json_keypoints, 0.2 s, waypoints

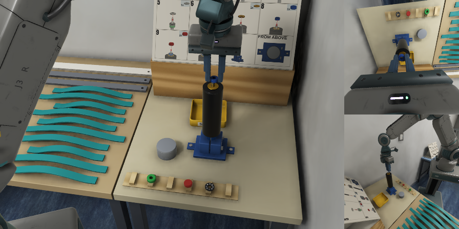R 383 -476 267, 0 -1 -100, 41 91 -1, 18. Base. Camera -243 -247 762, 72 -14 -68, -24 -97 -5
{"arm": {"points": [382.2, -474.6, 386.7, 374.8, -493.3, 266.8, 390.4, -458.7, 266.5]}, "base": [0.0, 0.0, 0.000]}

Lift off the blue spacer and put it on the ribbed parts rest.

{"arm": {"points": [337.7, -473.9, 378.2, 334.1, -484.2, 258.2, 342.4, -465.9, 258.1]}}
